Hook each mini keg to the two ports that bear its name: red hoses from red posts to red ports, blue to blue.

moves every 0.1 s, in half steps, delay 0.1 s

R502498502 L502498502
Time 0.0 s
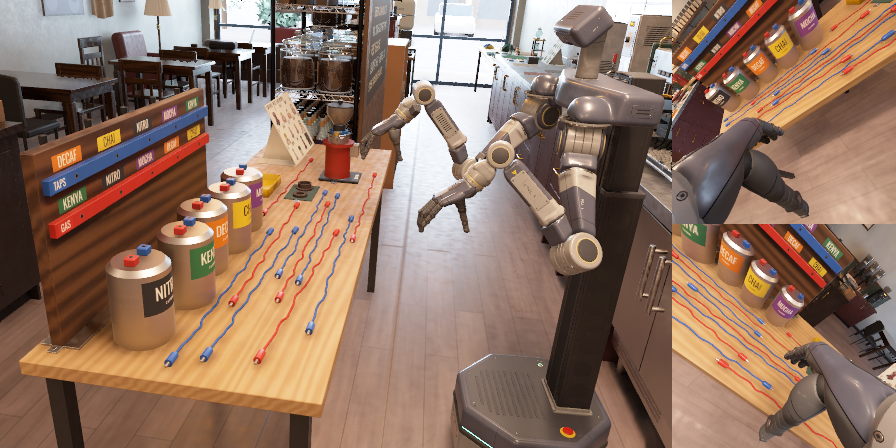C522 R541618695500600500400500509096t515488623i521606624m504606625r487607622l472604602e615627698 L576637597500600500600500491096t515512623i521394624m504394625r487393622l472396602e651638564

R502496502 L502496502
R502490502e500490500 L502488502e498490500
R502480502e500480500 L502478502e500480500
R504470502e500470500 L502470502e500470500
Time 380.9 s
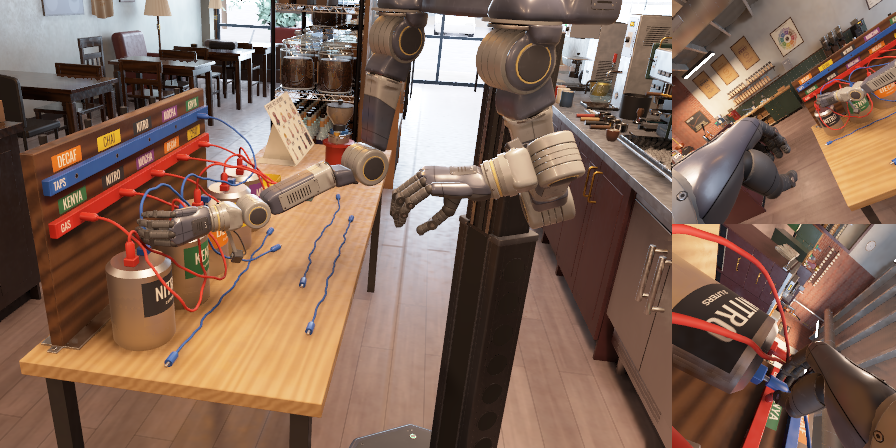C522 R402622533402508515484497401012t514533624i521559626m504559625r487554622l472555609e521594587 L534583466454588514588547492027t515474624i521433625m504432625r487432621l473430609e606588514

R506500499
R506502501
R502502500
R502500498
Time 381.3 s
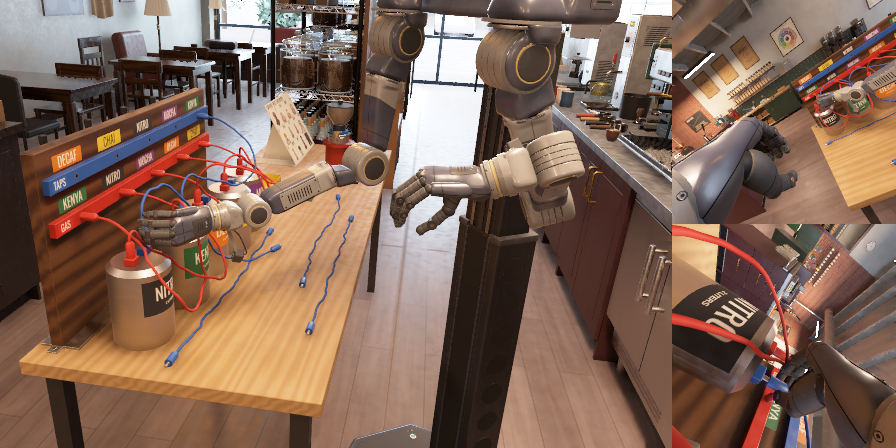C522 R403622533402508515484497401012t514533624i521559626m504559625r487554622l472555609e522594588 L534583466454588514588547492027t515474624i521433625m504432625r487432621l473430609e606588514

R502502498
R500504498
R500506500
hold
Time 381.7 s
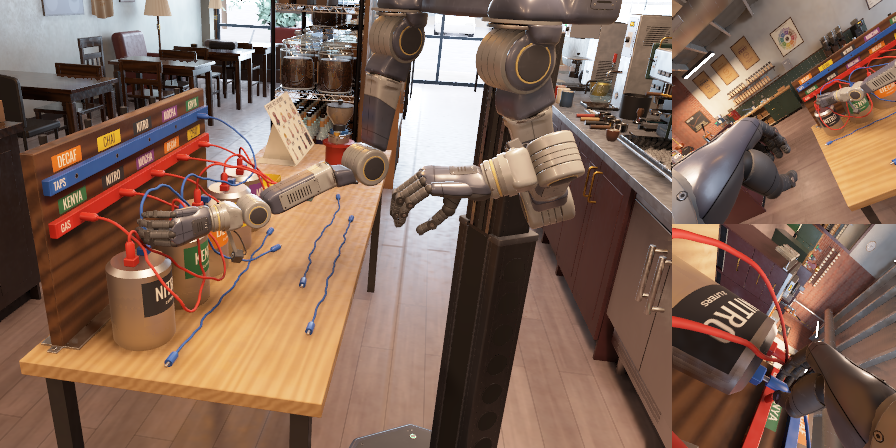C522 R402622533402508515484497401012t514533624i521559626m504559625r487554622l472555609e521594587 L534583466454588514588547492027t515474624i521433625m504432625r487432621l473430609e606588514

R502506500
hold
R500502498
R498502498
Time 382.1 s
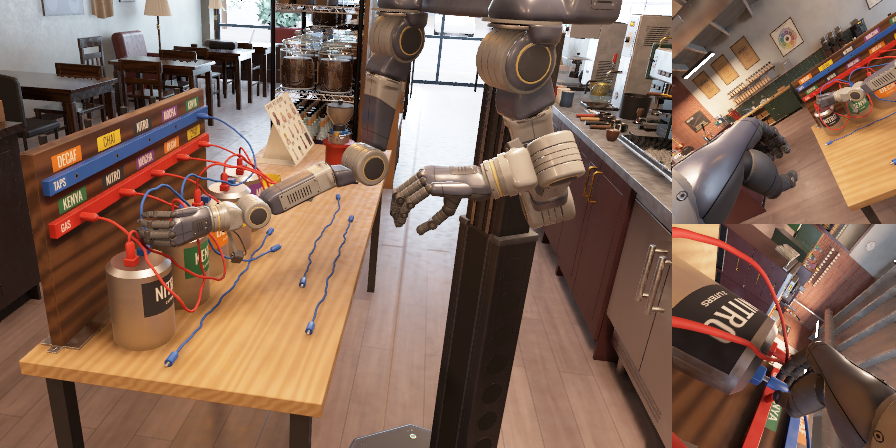C522 R402622533402508515484497401012t514533624i521559626m504559625r487554622l472555609e521594587 L534583466454588514588547492027t515474624i521433625m504432625r487432621l473430609e606588514

R498502500
R498500502
R500502498
R502504498
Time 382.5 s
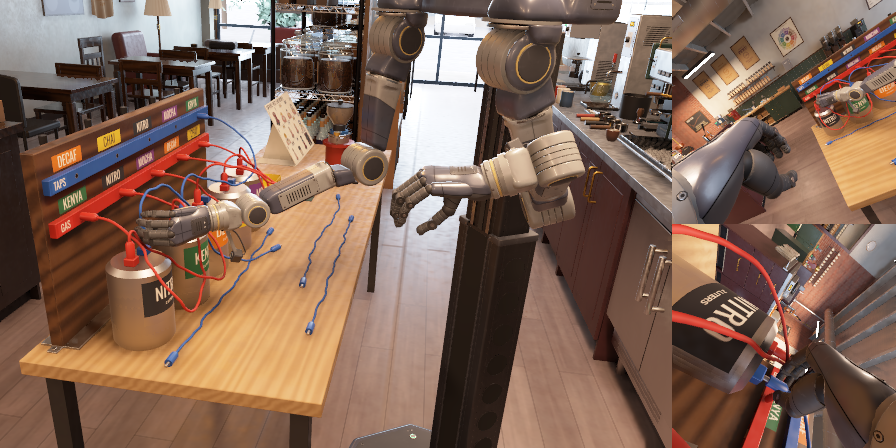C522 R402622533402509515484497401012t514533624i521559626m504559625r487554622l472555609e521594587 L534583466454588514588547492027t515474624i521433625m504432625r487432621l473430609e606588514

R504506500
hold
R502508500
hold
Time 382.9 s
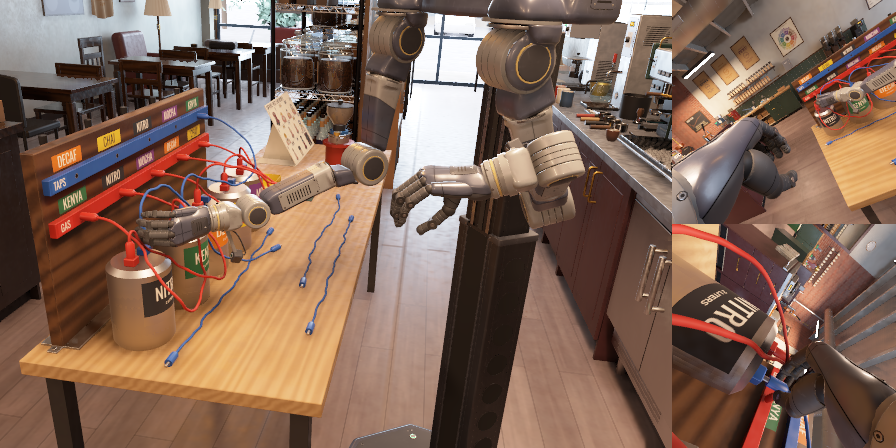C522 R402622533402508515484497401012t514533624i521559626m504559625r487554622l472555609e521594587 L534583466454588514588547492027t515474624i521433625m504432625r487432621l473430609e606588514

R500504502
R500504504
hold
R502502504
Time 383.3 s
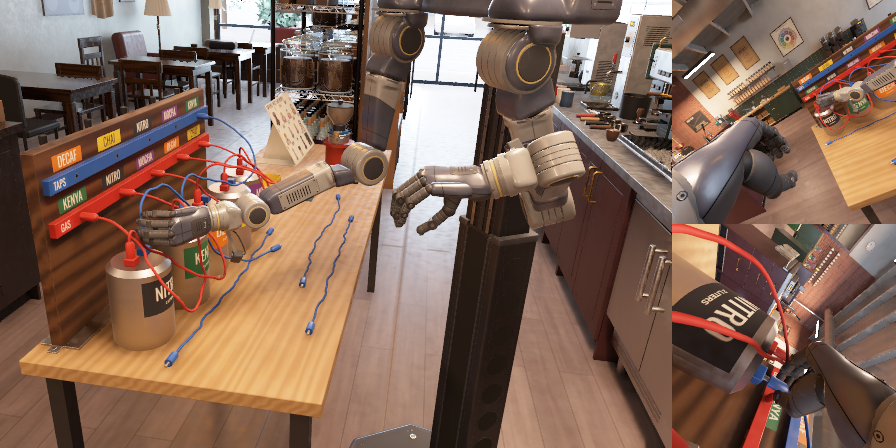C522 R402622533402508515484497401012t514533624i521559626m504559625r487554622l472555609e521594587 L534583466454588514588547492027t515474624i521433625m504432625r487432621l473430609e606588514

hold
R503500506
hold
R504502504
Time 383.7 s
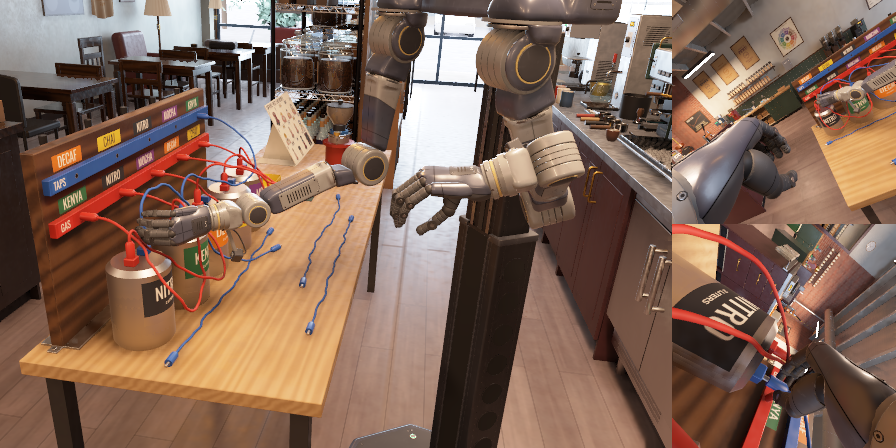C522 R402622533402509515484497401012t514533624i521559626m504559625r487554622l472555609e521594588 L534583466454588514588547492027t515474624i521433625m504432625r487432621l473430609e606588514

R502504504
hold
R500506504
R502508504
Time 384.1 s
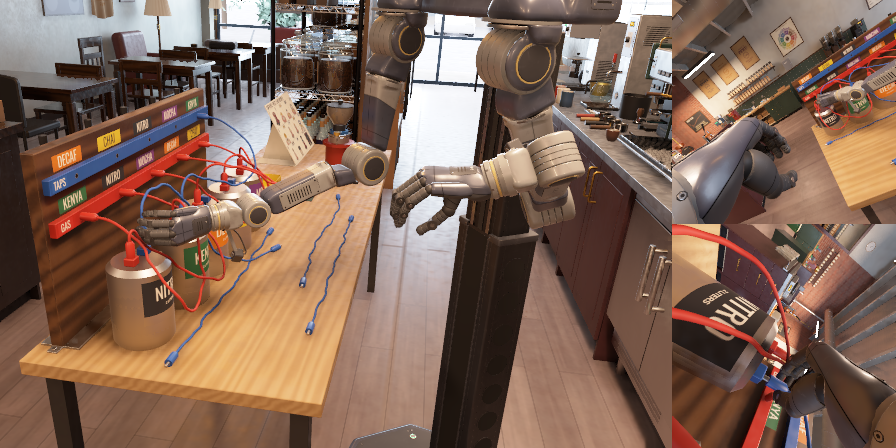C522 R402622533402508515485497401012t514533624i521560626m504559625r487554622l472555609e521594588 L534583466454588514588547492027t515474624i521433625m504432625r487432621l473430609e606588514

R502506504
R504504504
hold
R502502504
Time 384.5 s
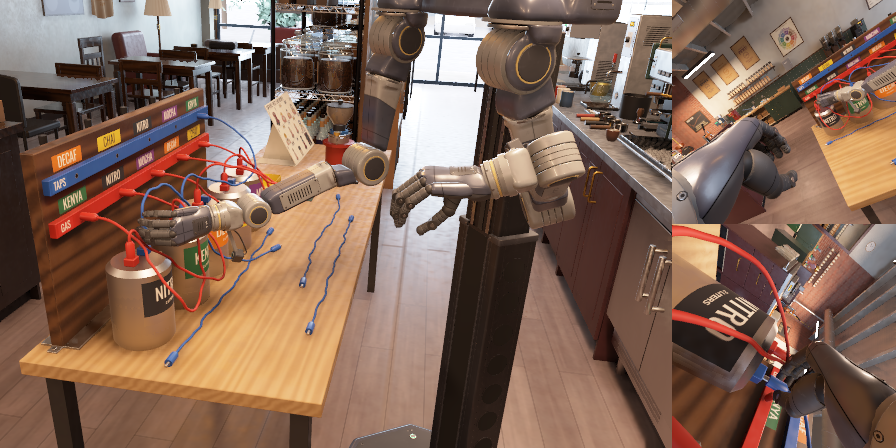C522 R403622533402508515484497401012t514533624i521560626m504559625r487554622l472555609e522594588 L534583466454588514588547492027t515474624i521433625m504432625r487432621l473430609e606588514

R504500500
R506502499
R504500500
R504500498
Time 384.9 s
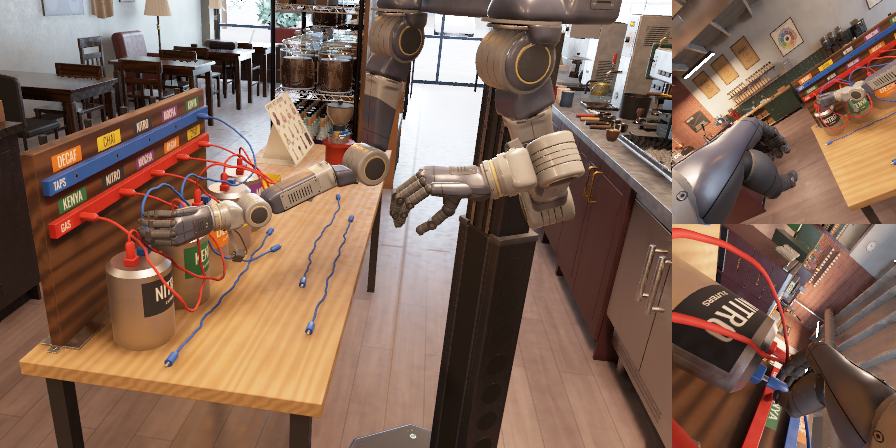C522 R403622533402509515484497401012t514533624i521560626m504559625r488554622l472555609e522594588 L534583466454588514588547492027t515474624i521433625m504432625r487432621l473430609e606588514

R502502496
R502504498
R502504500
R502506500
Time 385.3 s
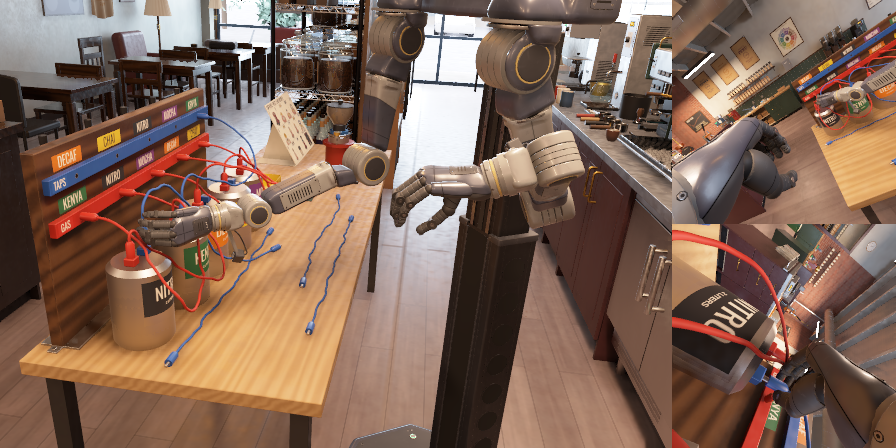C522 R403622533402508515484497401012t514533624i521559626m504559625r488554622l472555609e522594587 L534583466454588514588547492027t515474624i521433625m504432625r487432621l473430609e606588514

hold
R500504498
R500502496
hold
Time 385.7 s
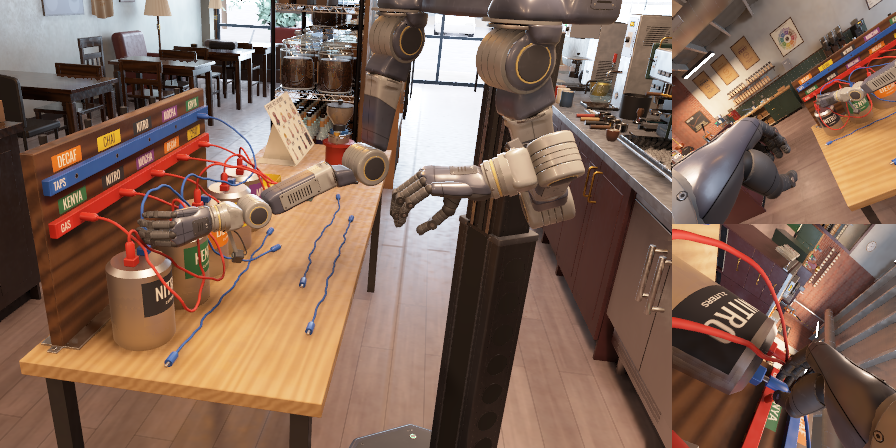C522 R403622533402508516484497401012t514533624i521559626m504559625r487554622l472555609e521594587 L534583466454588514588547492027t515474624i521433625m504432625r487432621l473430609e606588514

R500500496t504531487i499482493m500490496r500497499l500499500
R500500498
R500502500
hold
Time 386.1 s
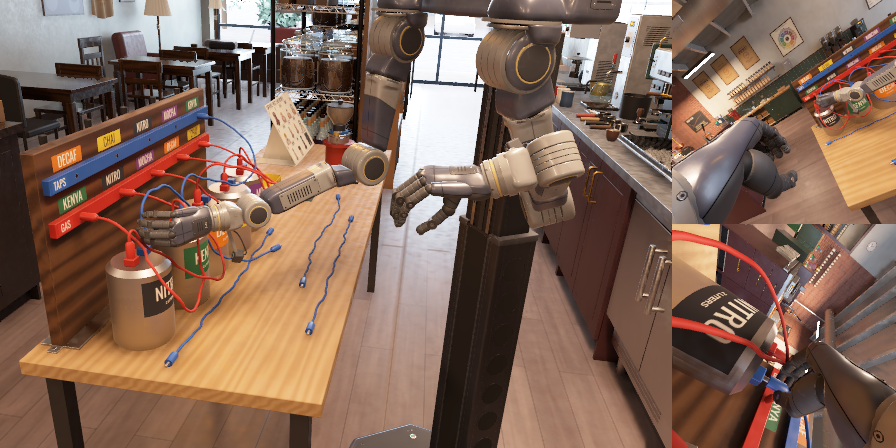C522 R403622532402509516484497401011t514533624i520559626m503558626r487554622l472554609e521594587 L534583466454588514588547492027t515474624i521433625m504432625r487432621l473430609e606588514

R500504500
R500504502
R500506500
R500504498
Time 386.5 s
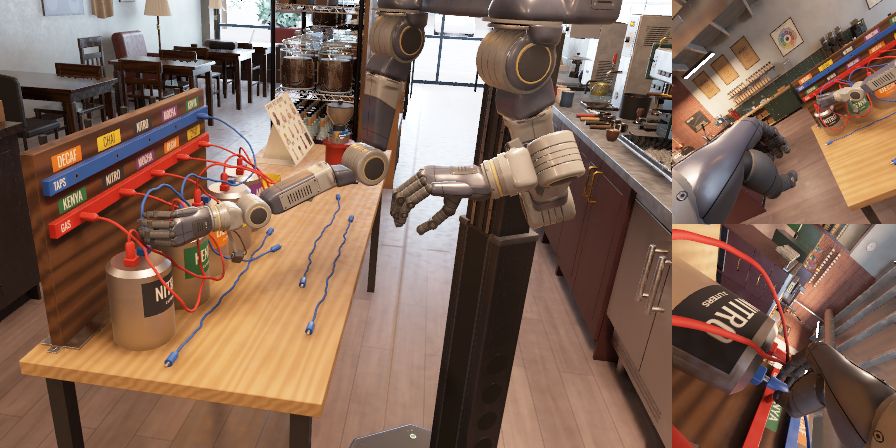C522 R403622533402508515484497401011t514533624i520559626m503558626r487553622l472554609e521594587 L534583466454588514588547492027t515474624i521433625m504432625r487432621l473430609e606588514

R498502498
R498502500
R500504502
R500506502
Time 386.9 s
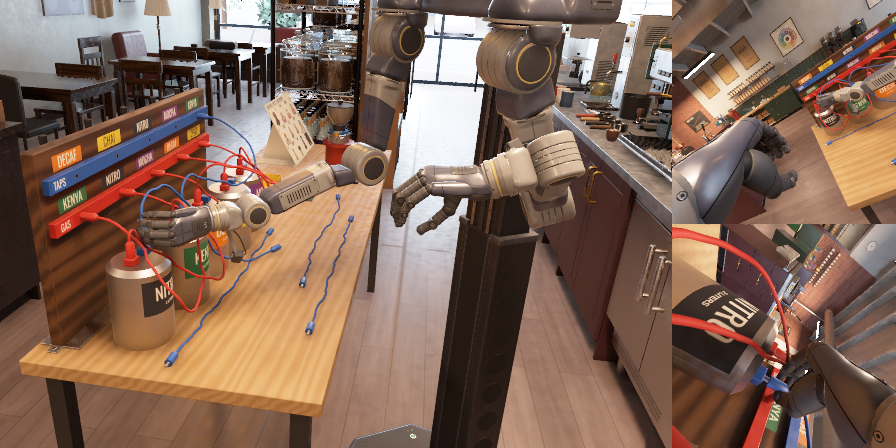C522 R402622533402509515484497401011t514533624i520559626m503558626r487554622l472554609e521594587 L534583466454588514588547492027t515474624i521433625m504432625r487432621l473430609e606588514

hold
hold
R498504500
hold
R500504502
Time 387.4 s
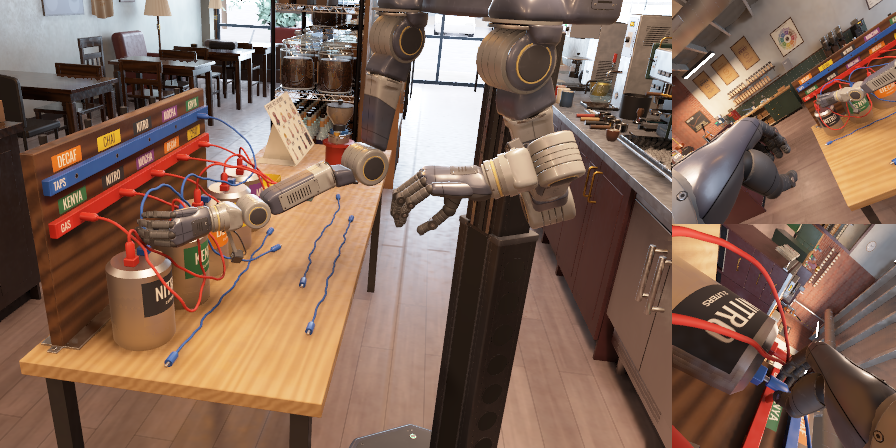C522 R402622533402508515484497401011t514533624i520559626m503558626r487554622l472554609e521594587 L534583466454588514588547492027t515474624i521433625m504432625r487432621l473430609e606588514

hold
R500506502
R500508502
hold
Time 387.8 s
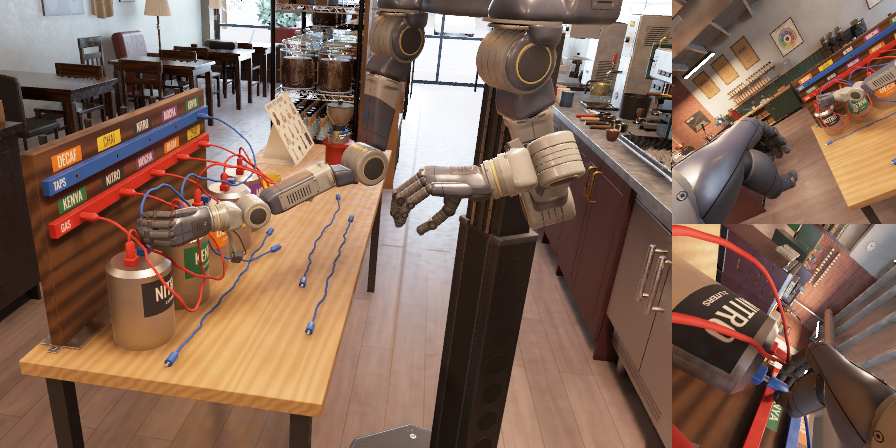C522 R402622533402508515484497401011t514533624i520559626m503558626r487554622l472554609e521594587 L534583466454588514588547492027t515474624i521433625m504432625r487432621l473430609e606588514

R496504500
R498504502
R500504504
R500506504
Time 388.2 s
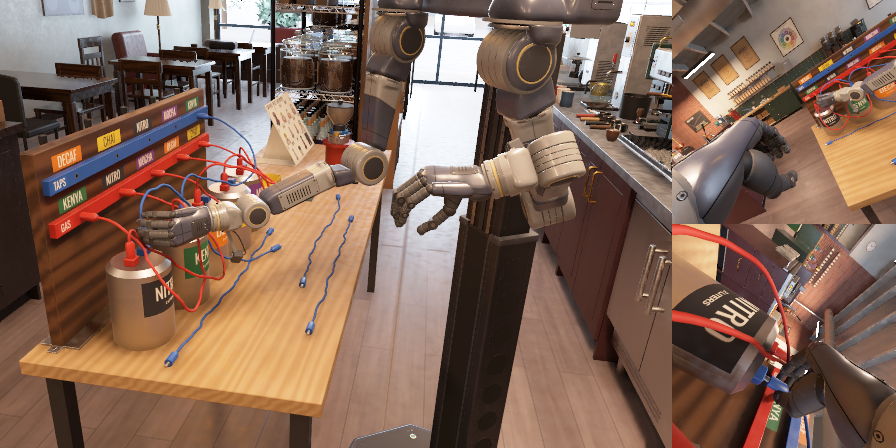C522 R402622533402509515484497401011t514533624i520559626m503558626r487554622l472554609e521594587 L534583466454588514588547492027t515474624i521433625m504432625r487432621l473430609e606588514

hold
R500508504
hold
R498504504
hold
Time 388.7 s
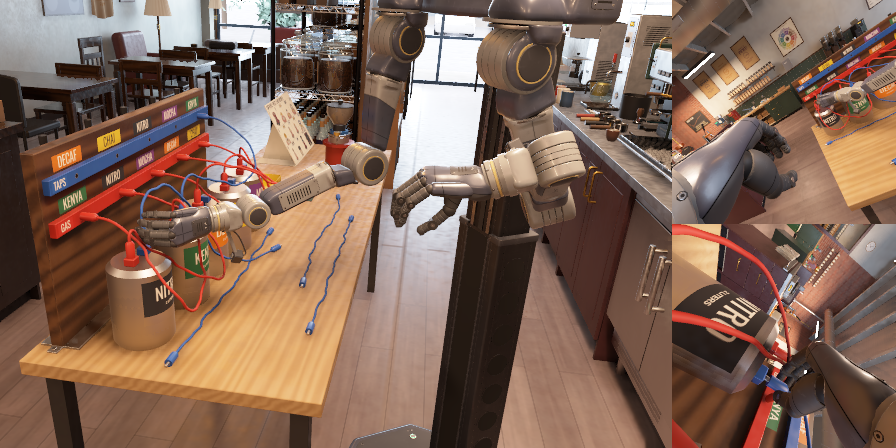C522 R402622533402508515484497401011t514533624i520559626m503559626r487554622l472554609e521594587 L534583466454588514588547492027t515474624i521433625m504432625r487432621l473430609e606588514

R498506504
R500506504
R500508504
hold
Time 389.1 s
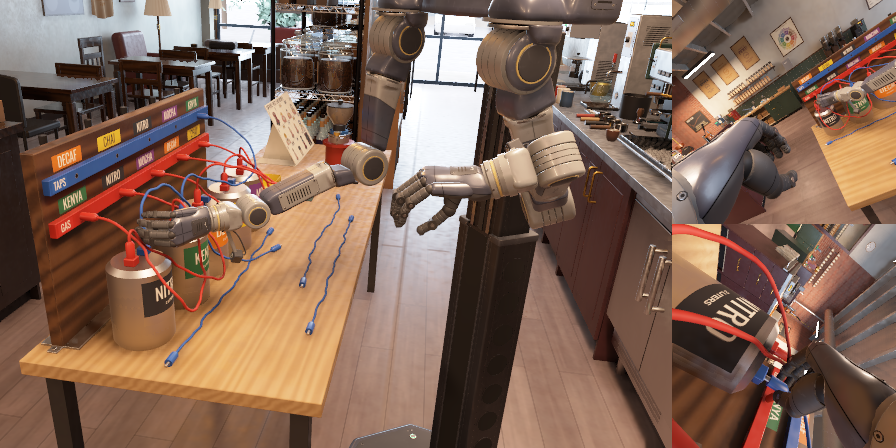C522 R402622533402508515485497401011t514533624i520559626m503559626r487554622l472554609e521594588 L534583466454588514588547492027t515474624i521433625m504432625r487432621l473430609e606588514

R500510504502500498500
hold
R500512504
R500512504504500496500
R500510504
R500508504502500498500
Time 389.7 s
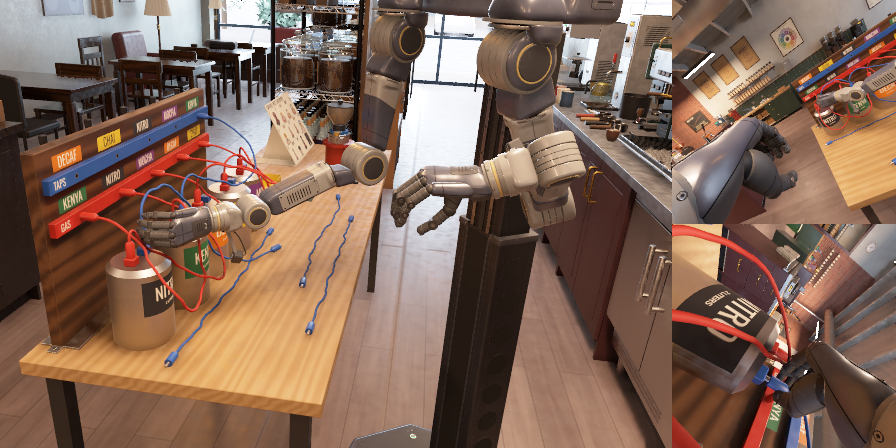C522 R402622533402509515485498401011t514533624i520559626m503559626r487554622l472554609e521594588 L534583466454588514588547492027t515474624i521433625m504432625r487432621l473430609e606588514

R498506504
R498504504
R501502506
R501504506
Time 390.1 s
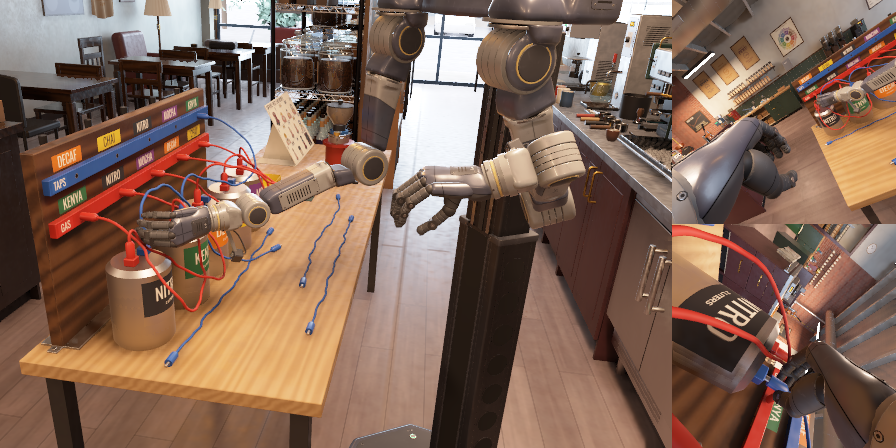C522 R402622533402509515485498401011t514533624i520560626m503559626r487553622l472554609e521594588 L534583466454588514588547492027t515474624i521433625m504432625r487432621l473430609e606588514

R501502506
R502500504
R502502502
R500500500
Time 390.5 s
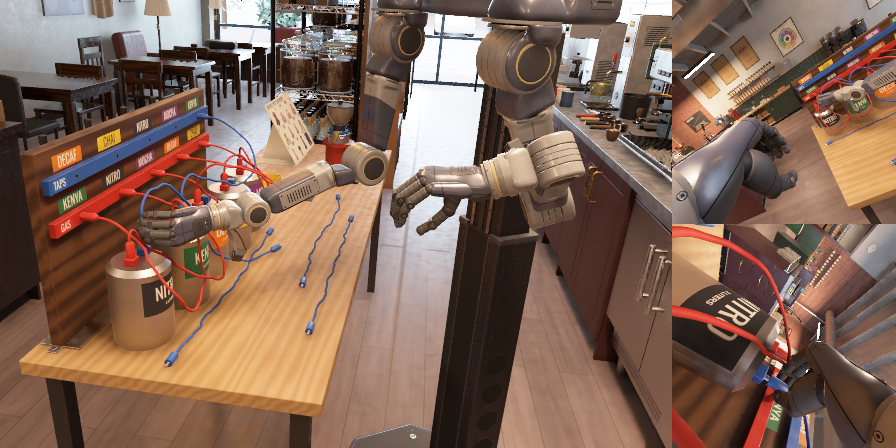C522 R402622533402509515485498401011t515533624i520560626m503559626r487553622l472554609e521594588 L534583466454588515588547492027t515474624i521433625m504432625r487432621l473430609e606588514

hold
R502500500
R500498498
R496498498
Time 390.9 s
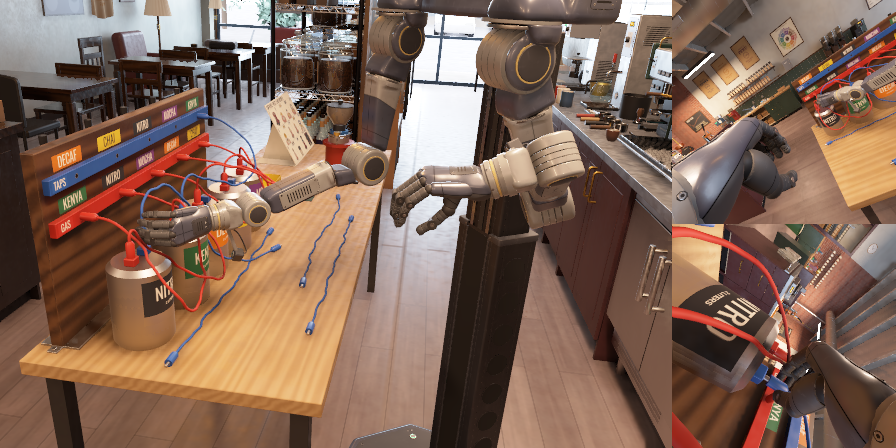C522 R402622533402509515485499401011t514533624i520560626m503559626r487553622l472554609e521594588 L534583466454588514588547492027t515474624i521433625m504432625r487432621l473430609e606588514

R498502498
R500504500
R500504498
R500506500
